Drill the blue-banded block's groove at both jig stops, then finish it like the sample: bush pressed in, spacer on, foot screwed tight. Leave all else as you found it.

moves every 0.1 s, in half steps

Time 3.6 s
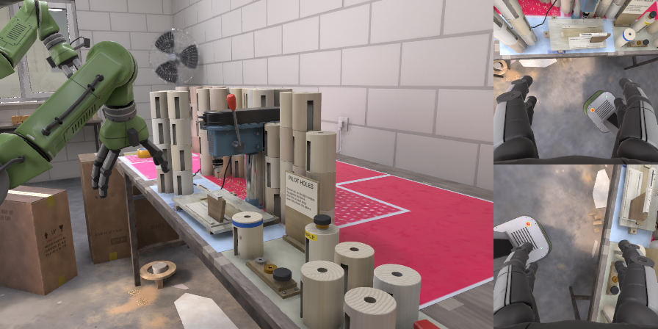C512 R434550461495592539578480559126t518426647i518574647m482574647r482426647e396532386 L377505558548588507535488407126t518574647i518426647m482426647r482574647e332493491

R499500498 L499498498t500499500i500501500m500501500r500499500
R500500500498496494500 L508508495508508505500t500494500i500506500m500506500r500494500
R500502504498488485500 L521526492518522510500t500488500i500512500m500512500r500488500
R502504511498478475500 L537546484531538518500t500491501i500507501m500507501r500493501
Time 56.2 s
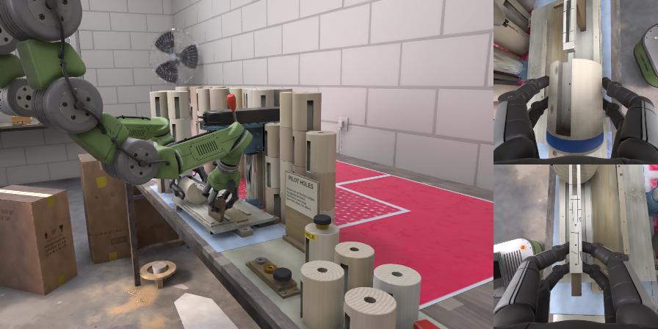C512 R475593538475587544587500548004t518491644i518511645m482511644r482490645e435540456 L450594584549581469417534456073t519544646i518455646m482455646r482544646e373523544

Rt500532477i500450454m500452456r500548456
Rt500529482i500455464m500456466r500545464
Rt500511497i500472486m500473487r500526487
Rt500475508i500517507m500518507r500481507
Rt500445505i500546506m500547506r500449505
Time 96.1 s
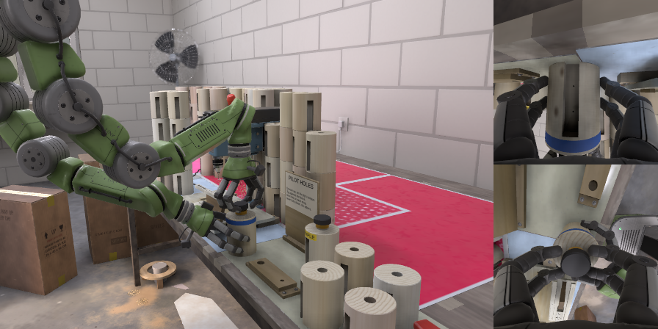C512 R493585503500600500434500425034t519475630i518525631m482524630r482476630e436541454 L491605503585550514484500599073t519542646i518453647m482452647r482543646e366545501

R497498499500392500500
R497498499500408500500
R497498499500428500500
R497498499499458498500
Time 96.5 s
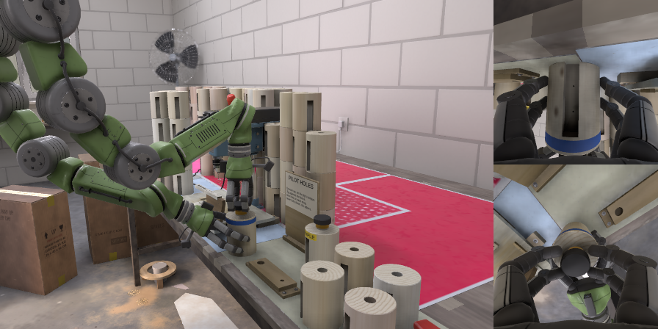C512 R493585502500600499490499400034t519475630i518525631m482524630r482476630e436542454 L491605503585550514484500599073t519542646i518453647m482452647r482543646e366545501

hold
hold
hold
R497498499500494500500t500506500i500495500m500496500r500505500
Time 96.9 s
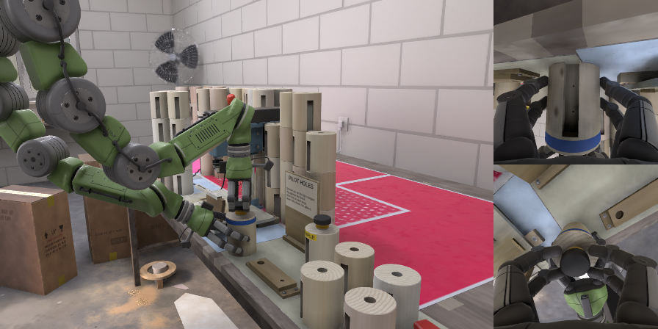C512 R493586502500600499493499400033t519475630i518524631m482524630r482476630e436542454 L491605503585550514484500599073t519542646i518453647m482452647r482543646e366545501

hold
R498498501502522499500i500495500m500496500
R498498501502554499500t500498500i500495500m500496501r500499500
R497498499500584500500t500498500i500499500m500499500r500501500
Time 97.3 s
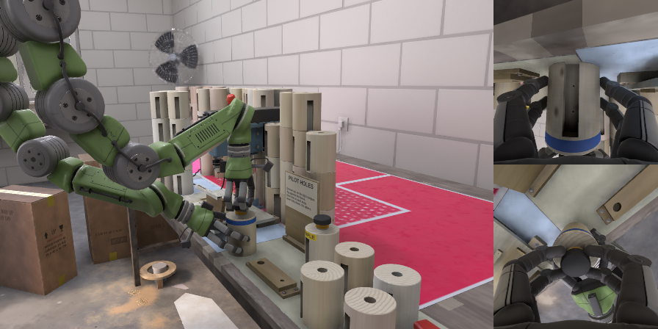C512 R493586503501600500477500403025t519479631i518520631m482521630r482479631e436542454 L491605503585550514484500599073t519542646i518453647m482452647r482543646e366545501

R497498499500604500500t500502498i500494497m500495497r500506497
R497498499500610500500t500507496i500489494m500489494r500513494
R498498501500612500500t500509496i500486493m500486493r500515493
R498496501499612498500t500507497i500487493
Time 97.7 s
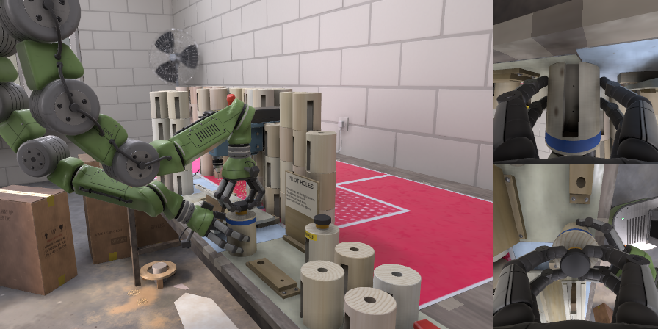C512 R493586503500600499409499459020t519481629i518518630m482518629r482481630e436540454 L491605503585550514484500599073t519542646i518453647m482452647r482543646e366545501

R497496499501612497500m500488495
R497496499502612499500
R497496499502614499500m500489495
R499496498500614500500e502494499
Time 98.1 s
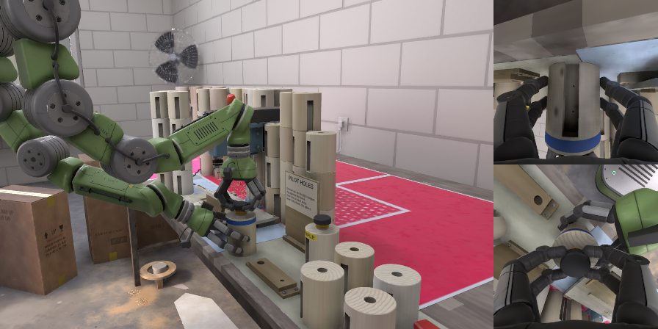C512 R493586502500600500409500542020t519481629i518517630m482518629r482481630e435539453 L491605503585550514484500599073t519542646i518453647m482452647r482543646e366545501

R500496500500612500500
R498496501500612500500
R497496499500612500500
R497496499499612498500
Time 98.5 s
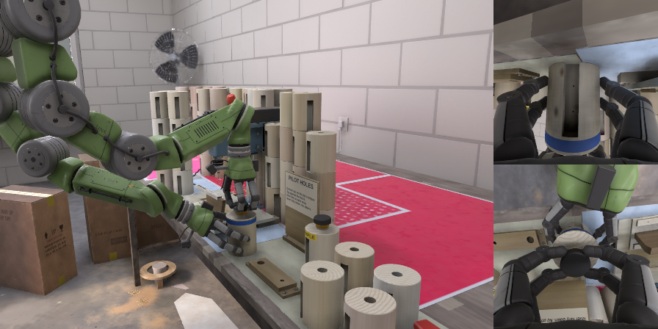C512 R493586503500600500471500596020t519481629i518517630m482518629r482481630e435537453 L491605503585550514484500599073t519541646i518453647m482452647r482543646e366545501

R497496499499612498500
R497496499502612499500e500494500
R499496498502612499500
R499496498500612500500
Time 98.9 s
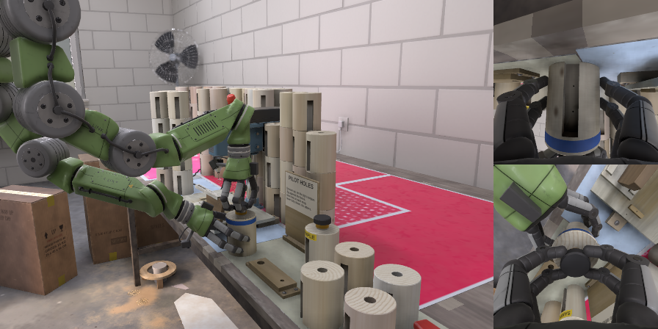C512 R493586503500600500553500585020t519481629i518517630m482518629r482481630e435535453 L491605503585550514484499599073t519541646i518452646m482452647r482543646e366545501

R497496499500612500500
R497496499501612497500
R497496499501612497500e500492500
R497498499500612500500
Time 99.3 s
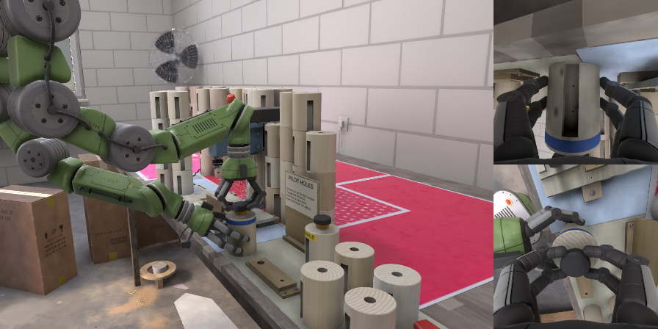C512 R493586503500600499599500517020t519481629i518517629m482518629r482481630e434532453 L491605503585550514484499599073t519541646i518452646m482452647r482543646e366545501

R497498499500612500500
R497496499502612499500
R497496499501612497500e500490500
R497496499499612498500
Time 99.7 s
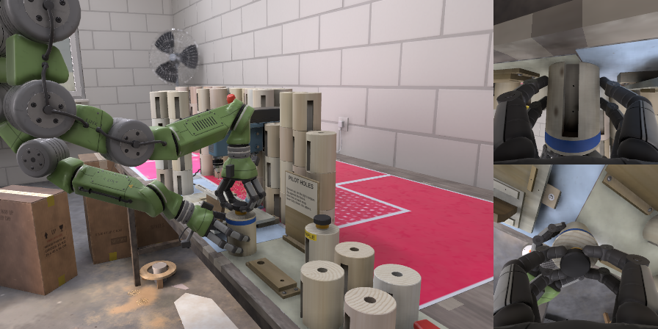C512 R493586503500600499578499437020t519481629i518517629m482518629r482481630e434529453 L491605503585550514484500599073t519541646i518452646m482452647r482543646e366545501

R497496499500608500500
R497496499502594499500
R497496499500574500500
R497496499500540500500
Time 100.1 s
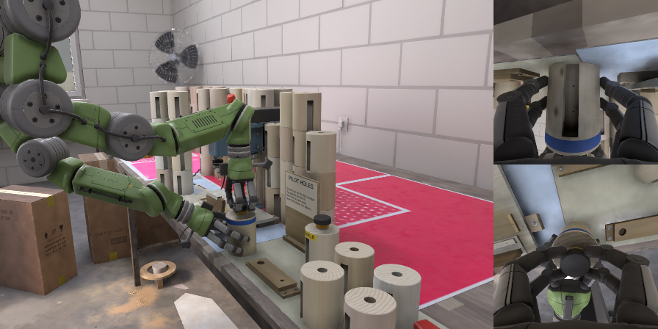C512 R493586502500600500529500404020t519481629i518517629m482518629r482481630e434526453 L491605503585550514484500599073t519541646i518452646m482452647r482543646e366545501

R497496499499514498500
Re501506502
hold
R497496499500498500500
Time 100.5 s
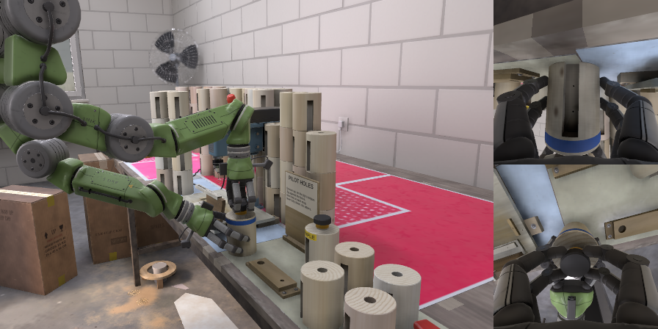C512 R493586502500600499523499403020t519481629i518517629m482518629r482481630e434527453 L491605503585550514484500599073t519541646i518452646m482452647r482543646e366545501

hold
hold
hold
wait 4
R499496498500506500500t500503499i500494498m500494498r500507497 Lt499484498i501525498m501524498r501477497
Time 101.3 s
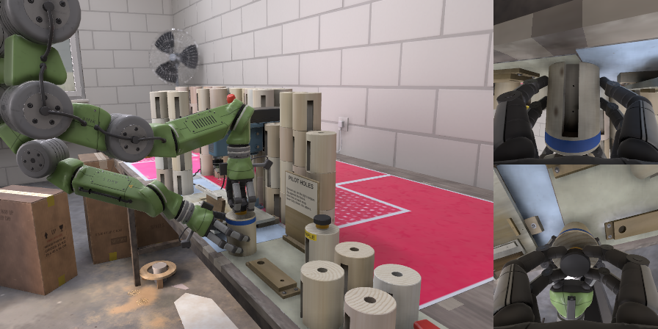C512 R493586502500600499523499403020t519481629i518517629m482518629r482481630e434527453 L491605503585550514484500599073t519541646i518452647m482452647r482543646e366545501

Rt500499500i500499500m500499500r500501500
R497496499500480500500i500501500m500501500r500499500
R497496499500446500500t500499500i500501500m500502500r500499500
R497498499500416500500t500498499i500502499m500502499r500499499
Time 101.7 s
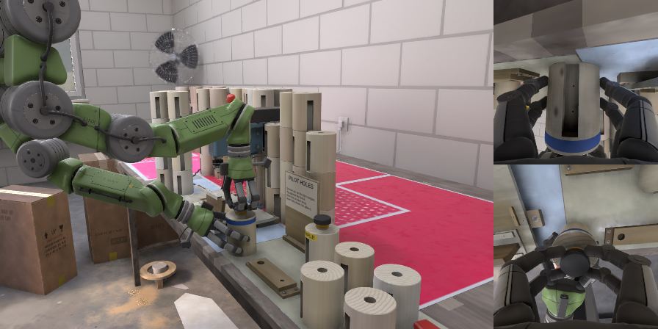C512 R493586502500600500547500412024t519479630i518519630m482520630r482478631e434527453 L491605503585550514484500599073t518542647i518452647m482452647r482543646e366545501

R497498499500398500500t500497499i500502499m500503499r500498499
R497498499500390500500t500496499i500504499m500504499r500497499
R497498499500388500500t500497500m500503500e502518503 Le500498500
R497498499500388500500i500502500r500499500
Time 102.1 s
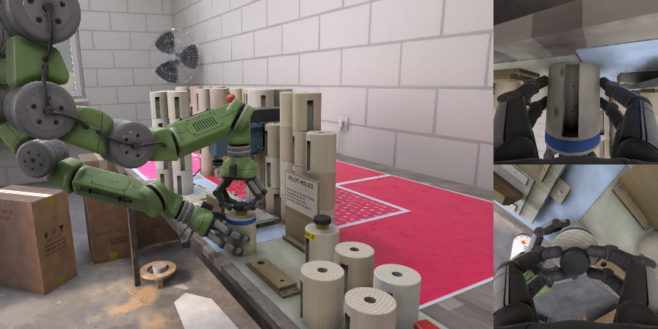C512 R493586502500600500597500475032t519475629i518523629m482524629r482475630e434530453 L491605503585550514484500599073t518542647i518452647m482452647r482543646e366545501

R497498499500388500500t500500501i500502501m500501501
R497500499498388501500t500500501r500500501
R498498501498388501500t500500501m500501501
R498498501500388500500
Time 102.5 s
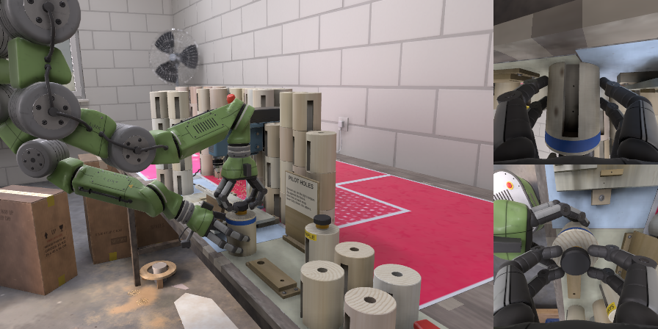C512 R493585503500600499583500556033t519475630i518524630m482524630r482475631e435532453 L491605503585550514484500599073t518542647i518452647m482452647r482543646e366545501

R497498499500388500500i500501500
R497498499500388500500
R497498499500388500500
R497498499500388500500
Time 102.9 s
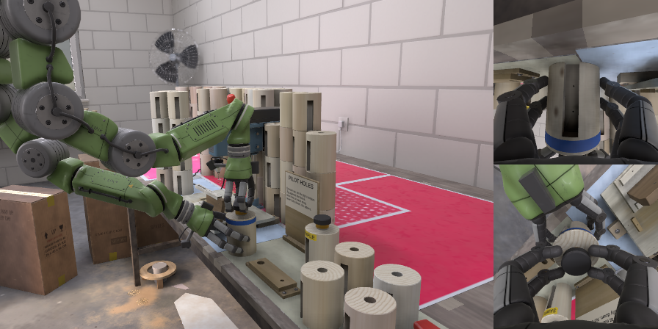C512 R493586502500600500524500597034t519475630i518525630m482525630r482475631e435535453 L491605503585550514484500599073t518542647i518452647m482452647r482543646e366545501

R497498499498386501500
R497498499498386501500
R498498501500388500500
R497498499500390500500
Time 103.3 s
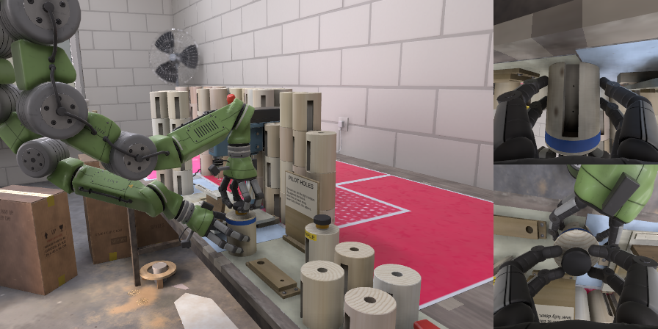C512 R493586502500600500434500575034t519475630i518525630m482525630r482475631e435537453 L491605503585550514484500599073t518542647i518452647m482452647r482543646e366545501

R497498499500388500500
R497498499500388500500
R497498499500388500500
R497498499500388500500
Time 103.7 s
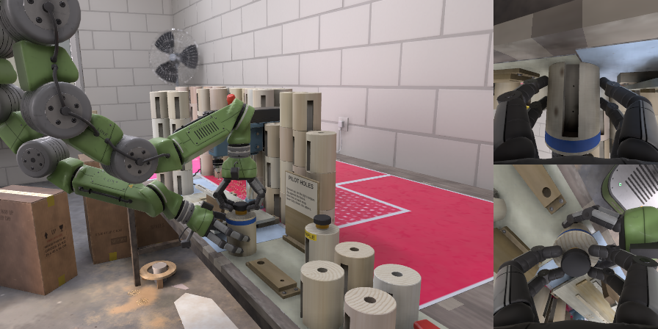C512 R493586502500600500401500511034t519475630i518525630m482525630r482475631e435538454 L491605503585550514484500599073t518542647i518452647m482452647r482543646e366545501

R498498501500388500500
R497500499500388500500
R497498499500388500500
R497498499499388498500
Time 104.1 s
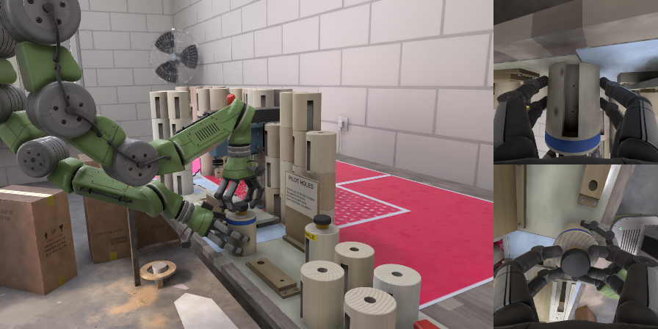C512 R493586502500600500434500425034t519475630i518525630m482525630r482475631e436540454 L491605503585550514484500599073t518542647i518452647m482452647r482543646e366545501

R497498499499390498500
R497498499500406500500
R497498499500428500500
R497498499500460500500
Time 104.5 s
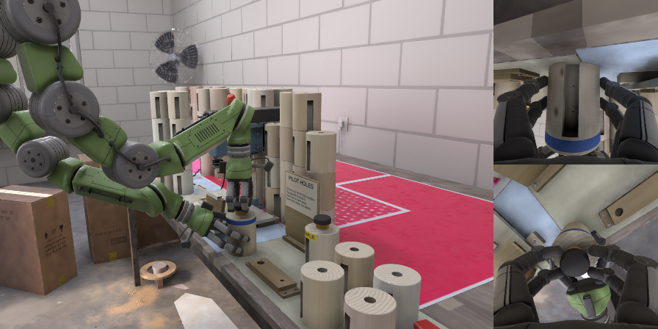C512 R493586502500600500490500400034t519475630i518525630m482525630r482475631e436541454 L491605503585550514484500599073t518542647i518452647m482452647r482543646e366545501

hold
hold
R497498499500500500500
Rt500503500i500497500m500498500r500503500
R498498501500494500500t500505500i500495500m500495500r500505500
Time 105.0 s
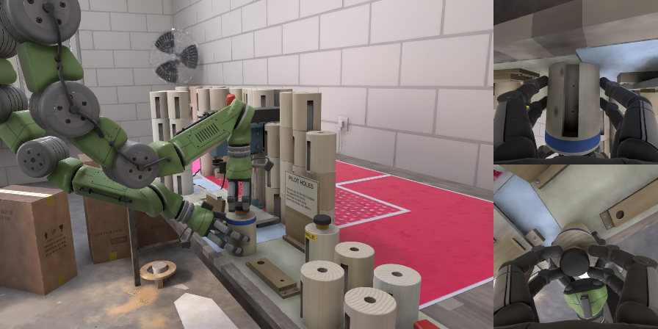C512 R493586502500600500494500400032t519476630i518524630m482524630r482476631e436541454 L491605503585550514484500599073t518542647i518452647m482452647r482543646e366545501

Rr500505500
R497498499500522500500t500503500i500495500m500495500r500505500
R497498499500554500500t500502500i500495500m500500501r500500499
R497498499499584498500t500499500i500498499m500498499r500503499
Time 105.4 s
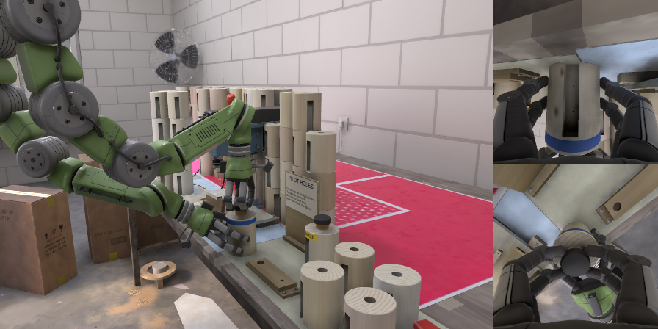C512 R493586503500600500469500405024t519480630i518519631m482521631r482479631e436541454 L491605503585550514484500599073t518542647i518453647m482452647r482543646e366545501

R497498499499602498500t500502498i500493496m500492496r500508496
R497498499502610499500t500506496i500488493m500486493r500514493
R497498499502612499500t500508496i500487493m500486493r500515492
R497498499500612500500i500488494r500514493
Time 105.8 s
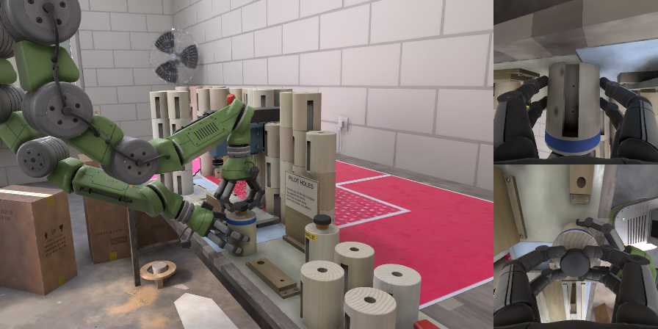C512 R493586502500600500409500459021t519481629i518518629m482518629r482480630e435539454 L491605503585550514484500599073t518542647i518452647m482452647r482543646e366545501

R497496499500612500500i500489495
R500496500500612500500
R500496500500612500500
R497496499499614498500e500494500
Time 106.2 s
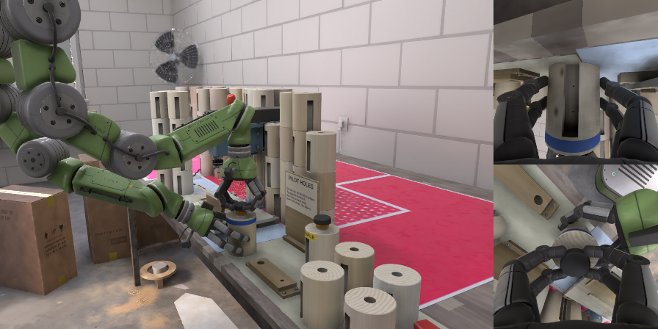C512 R493586502500600500409500541020t519481629i518518629m482518629r482480630e435536453 L491605503585550514484500599073t518542647i518452647m482451647r482543647e366545501

R497496499499614498500
R499496498502612499500
R499498498502612499500
R497498499500612500500
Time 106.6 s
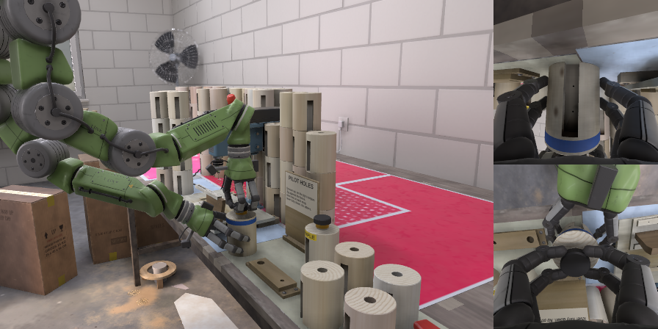C512 R493586502500600500461500592020t519481629i518518629m482518629r482481630e435534453 L491605503585550514484499599073t518542647i518452647m482451647r482542647e366545501

R497496499500612500500
R499496498499612498500
R499498498499612498500e500490500
R497498499502612499500
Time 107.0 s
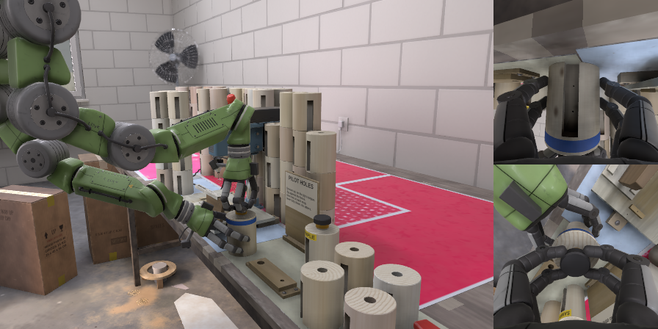C512 R493586503500600499552500585020t519481629i518518629m482518629r482481630e434531453 L491605503585550514484499599073t518541647i518452647m482451647r482542647e366545501

R497496499502614499500
R496496498500614500500
R497498499500612500500e501490502
R499498498499612498500
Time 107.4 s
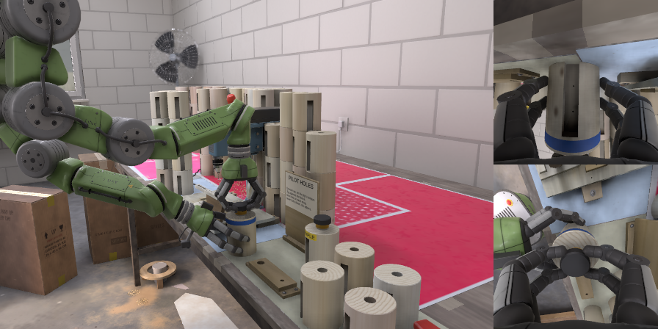C512 R493586503500600500599500517020t519481629i518518629m482518629r482480630e434529453 L491605503585550514484500599073t518541647i518452647m482451647r482542647e366545501

R497496499499612498500
R497496499500612500500
R497498499502612499500
R497498499499612498500e500490500
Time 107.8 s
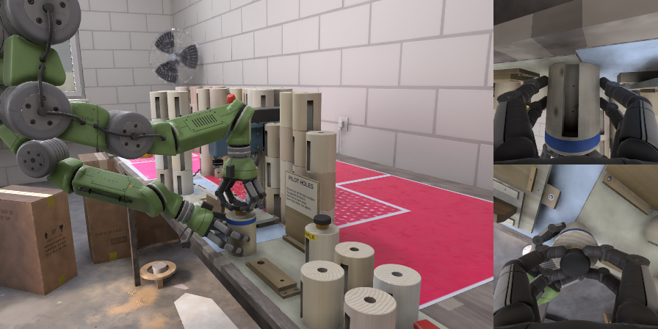C512 R493586502500600500578500437020t519481629i518518629m482518629r482480630e434525453 L491605503585550514484500599073t518541647i518452647m482451647r482542647e366545501

R497496499499608498500
R497496499500592500500
R497496499500572500500
R497496499500542500500 Lt500484498i499525498m499524498r499477496
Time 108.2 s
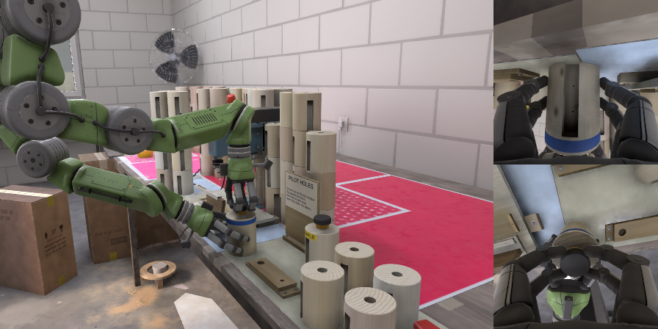C512 R493586502500600499526499403020t519481629i518518629m482518629r482480630e434523453 L491605503585550514484500599073t518541647i518452647m482451647r482542647e366545501

Rt500504498i500491496m500491496r500512495
Rt500502499i500493497m500493497r500510496
hold
R497498499499500498500i500495498m500494498r500508497
R497498499499506498500t500501499i500498499m500498499r500503499
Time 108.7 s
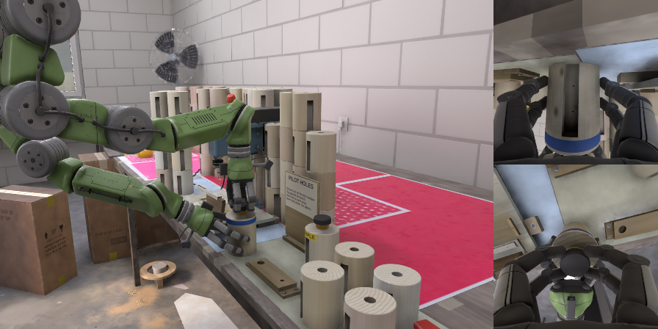C512 R493586502500600500524500403021t519480629i518518630m482518630r482480630e434523453 L491605503585550514484500599073t518541647i518452647m482451647r482542646e366545501

Rt500500499i500500499m500501500r500500499 Li499526498m499524498r499477496
R497498499500480500500t500499500i500501500r500499500 Li499525498m499524498r499477496
R497498499500446500500t500498500i500501500m500501500r500499500 Li499525498m499524498r499477496
R497498499500416500500t500497500i500502500m500502500r500498500 Li499525498m499524498r499477496
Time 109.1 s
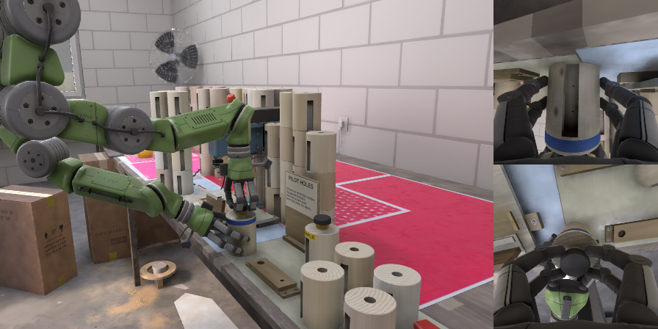C512 R493586502500600499539499408025t519479629i518520630m482520630r482478631e434523453 L491605503585550514484500599073t518541647i518452647m482451647r482542646e366545501

R497498499500396500500t500496500i500503500m500504500r500497500e503518501 Li499525498m499524498r499477496e500498500
R497498499500390500500i500503500 Li499525498m499524498r499477496
R498498501500388500500i500503499 Li499525498m499524498r499477496
R498498501498388501500i500502500 Li499525498m499524498r499477496
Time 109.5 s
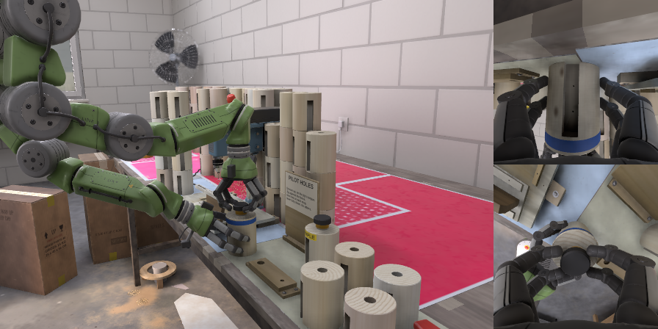C512 R493586502501600500594499465032t519475629i518523630m482523630r482475631e434527452 L491605503585550514484500599073t518541647i518452647m482451647r482542646e366545501

R497498499498388501500t500500501m500501500 Li499525498m499524498r499477496
R497498499500388500500i500501501 Li499525498m499524498r499477496
R497498499501388502500m500501500e503520501 Li499525498m499524498r499477496e500498500
R497498499500388500500t499500501 Li499525498m499524498r499477496
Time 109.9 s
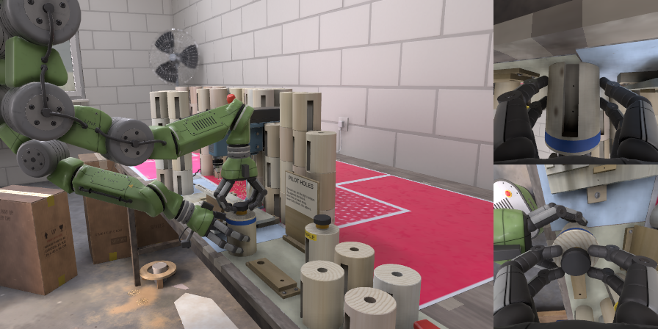C512 R493586502500600500588500547033t519475630i518524630m482524630r482475631e434530453 L491605503585550514484500599073t518541647i518452647m482451647r482542646e366545501

R497498499500388500500 Li499525498m499524498r499477496
R498498501498388501500 Li499525498m499524498r499477496
R499498498498388501500 Li498525498m498524498r499477496
R497498499500388500500 Li498525498m498524498r498477496
